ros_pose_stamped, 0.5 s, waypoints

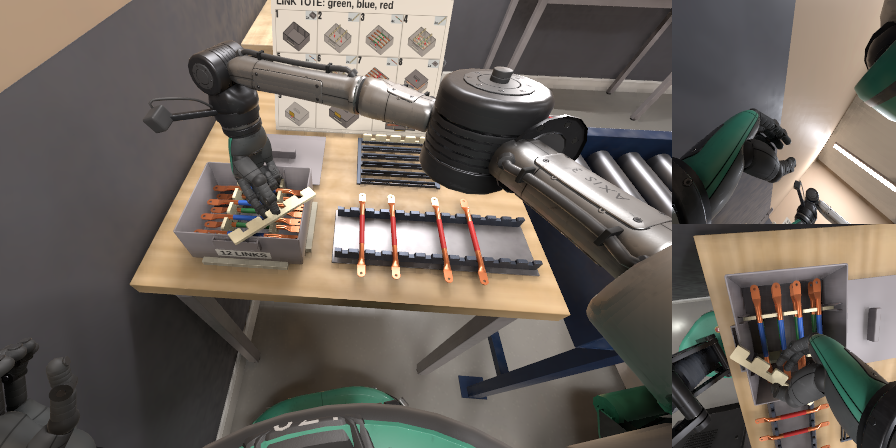R 448 41 90, -66 -39 -65, 55 34 -76, 27, tips 15 26 124, 24 68 125, 6 68 125, -10 40 66, -21 39 59. L 205 245 193, 65 -45 61, -16 -87 -46, 21, tips 15 -29 124, 21 -64 126, 4 -65 125, -12 -65 122, -28 -67 110. Base. Head -10 49. Camera 114 -13 481, 58 -11 -81, -17 -99 1
right_pose: {position: {x: 0.4478, y: 0.0407, z: 0.0902}, orientation: {x: -0.446, y: -0.790, z: 0.365, w: 0.209}}
right_gripper: {position: 0.0270}
right_thumb: {thumb_x: 0.0153, thumb_y: 0.0261, thumb_z: 0.1245}
right_index: {index_x: 0.0240, index_y: 0.0680, index_z: 0.1254}
right_middle: {middle_x: 0.0063, middle_y: 0.0681, middle_z: 0.1253}
right_ring: {ring_x: -0.0099, ring_y: 0.0402, ring_z: 0.0665}
right_little: {little_x: -0.0211, little_y: 0.0393, little_z: 0.0593}
left_pose: {position: {x: 0.2050, y: 0.2446, z: 0.1927}, orientation: {x: -0.358, y: 0.254, z: -0.898, w: 0.010}}
left_gripper: {position: 0.0208}
left_thumb: {thumb_x: 0.0151, thumb_y: -0.0289, thumb_z: 0.1243}
left_index: {index_x: 0.0210, index_y: -0.0645, index_z: 0.1256}
left_middle: {middle_x: 0.0041, middle_y: -0.0650, middle_z: 0.1254}
left_ring: {ring_x: -0.0124, ring_y: -0.0653, ring_z: 0.1217}
left_little: {little_x: -0.0278, little_y: -0.0674, little_z: 0.1096}
base: {forward: 0.0000, left: 0.0000, turn_left: 0.000}
head: {pan: -0.168, tilt: 0.850}

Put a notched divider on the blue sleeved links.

right_pose: {position: {x: 0.4467, y: 0.0403, z: 0.0887}, orientation: {x: -0.446, y: -0.790, z: 0.365, w: 0.210}}
right_gripper: {position: 0.0181}
right_thumb: {thumb_x: 0.0153, thumb_y: 0.0311, thumb_z: 0.1245}
right_index: {index_x: 0.0240, index_y: 0.0631, index_z: 0.1254}
right_middle: {middle_x: 0.0063, middle_y: 0.0631, middle_z: 0.1253}
right_ring: {ring_x: -0.0107, ring_y: 0.0403, ring_z: 0.0660}
right_little: {little_x: -0.0216, little_y: 0.0393, little_z: 0.0593}
left_pose: {position: {x: 0.2050, y: 0.2448, z: 0.1927}, orientation: {x: -0.358, y: 0.254, z: -0.898, w: 0.010}}
left_thumb: {thumb_x: 0.0152, thumb_y: -0.0290, thumb_z: 0.1244}
left_little: {little_x: -0.0278, little_y: -0.0673, little_z: 0.1096}
base: {forward: 0.0000, left: 0.0001, turn_left: 0.000}
